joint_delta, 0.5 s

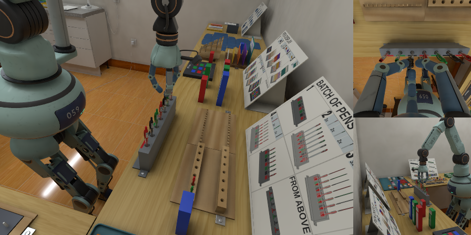R joints -7 17 118 -1 37 129, 403 54 956, 0 0 -100, -51 -86 0, 17, tips 0 -16 146, 14 8 146, -15 8 146. Torso joints 287. Base. Camera 548 -459 1270, -15 77 -62, 97 24 6

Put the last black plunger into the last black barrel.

R500503505500492501486t500507500i493496500m507497500
